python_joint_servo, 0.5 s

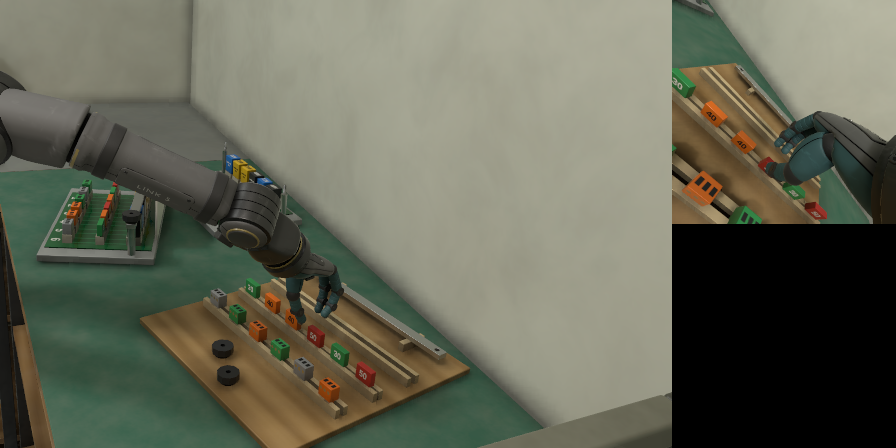R joints 48 57 30 63 11 35 -58, 623 -236 69, 10 2 -99, 97 22 10, 22, tips 13 22 104, 20 57 105, 5 57 105. Torso joints 502. Base. Camera 200 -1025 590, 45 80 -39, 89 -45 11
arm.servo_j([0.843, 0.999, 0.529, 1.095, 0.197, 0.607, -1.015])
arm.gripper.move(0.022)
arm.move_thumb(0.013, 0.022, 0.104)
arm.move_index(0.020, 0.057, 0.105)
arm.move_middle(0.005, 0.057, 0.105)
torso.move(0.502)
base.move(0.000, 0.000, 0.000)

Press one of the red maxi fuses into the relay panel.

arm.servo_j([0.834, 1.079, 0.524, 1.017, 0.190, 0.615, -1.041])
arm.move_index(0.020, 0.057, 0.106)
